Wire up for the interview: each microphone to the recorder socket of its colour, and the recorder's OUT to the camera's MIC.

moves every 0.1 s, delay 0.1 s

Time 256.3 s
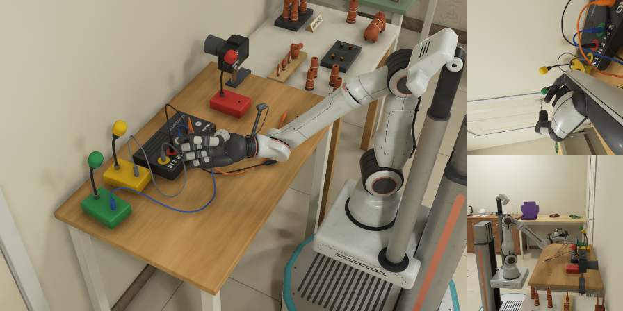C543 R468754540443449435418538542011t525544655i525590657m509562605r486557594l469556584e611711557

R518504494520485516500
R519505498519485516500
R520507500519484516500
R521509503519483516500
R522510507518483516500
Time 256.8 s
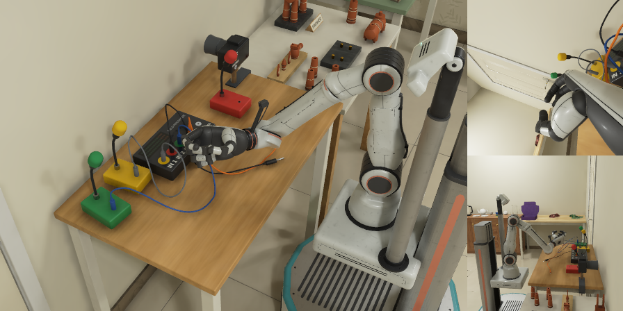C543 R481758535478468408403499523011t525544655i525590657m509562605r486557594l469556584e598712561

R523512510517483516500
R524513511516482516500
R524514512516481515500
R523515513516480515500
R522516513516480515500
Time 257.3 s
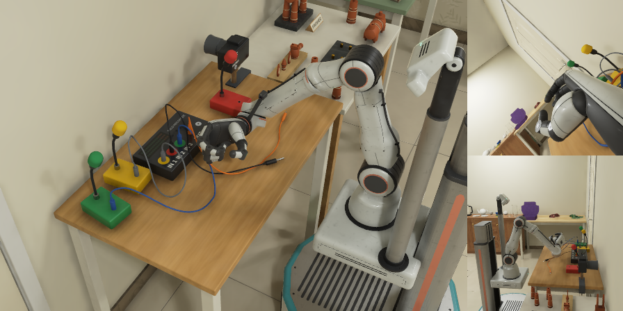C543 R496767539516499401406469485011t525544655i525590657m509562605r486557594l469556584e586716570

R520516512516480514500
R518516512515480514500
R517517513515480514500
R515518514516479514500
R514518514516479514500
